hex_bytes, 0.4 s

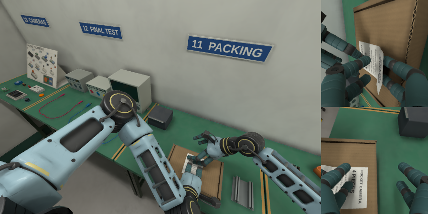R 153 532 311, -59 74 34, 40 -10 91, 79, tips 18 -48 131, 19 47 131, -19 48 132, -19 -48 131. L 122 539 213, 31 64 70, -26 77 -59, 16, tips 19 18 131, 19 -14 131, -19 -14 130, -19 17 130. Base. Camera 635, 0 67 74, 100 0 0

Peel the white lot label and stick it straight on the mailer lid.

7FE8048028008008004A7800800800800800800800800800800800800800800800800800800F4C8007E67F580080B7FC80080A8018007E27FD800800800
